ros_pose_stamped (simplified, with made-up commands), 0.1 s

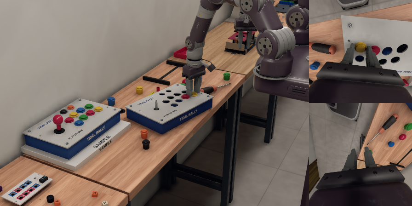R 305 -225 227, 0 0 -100, 87 49 0, 26. L 431 38 76, 0 0 -100, 35 94 0, 36. Base. Camera -302 1646 893, 45 -78 -44, -87 -50 -1
right_pose: {position: {x: 0.3050, y: -0.2251, z: 0.2270}, orientation: {x: -0.506, y: -0.863, z: 0.000, w: 0.001}}
right_gripper: {position: 0.0256}
left_pose: {position: {x: 0.4310, y: 0.0377, z: 0.0760}, orientation: {x: 0.176, y: 0.984, z: 0.001, w: 0.002}}
left_gripper: {position: 0.0361}
base: {forward: 0.0000, left: 0.0000, turn_left: 0.000}

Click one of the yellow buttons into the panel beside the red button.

right_pose: {position: {x: 0.3049, y: -0.2253, z: 0.2262}, orientation: {x: -0.506, y: -0.863, z: 0.000, w: 0.000}}
right_gripper: {position: 0.0318}
left_pose: {position: {x: 0.4303, y: 0.0376, z: 0.0768}, orientation: {x: 0.174, y: 0.985, z: 0.001, w: 0.001}}
left_gripper: {position: 0.0411}
base: {forward: -0.0001, left: 0.0000, turn_left: 0.000}
